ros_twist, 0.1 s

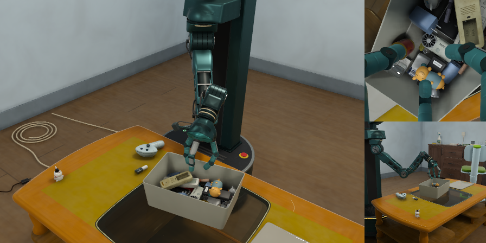R 544 320 162, 30 3 -95, -92 -24 -30, 57, tips 0 -37 152, 32 18 153, -31 18 152. Camera 1376 888 905, -69 -52 -50, -61 79 2

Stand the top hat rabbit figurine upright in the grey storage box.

twist: {linear: {x: 0.104, y: -0.216, z: 0.000}, angular: {x: -0.26, y: -0.02, z: -0.50}}
gripper: {position: 0.058}
thumb: {thumb_x: 0.000, thumb_y: 0.000, thumb_z: 0.000}
index: {index_x: 0.000, index_y: 0.000, index_z: 0.000}
middle: {middle_x: 0.000, middle_y: 0.000, middle_z: 0.000}
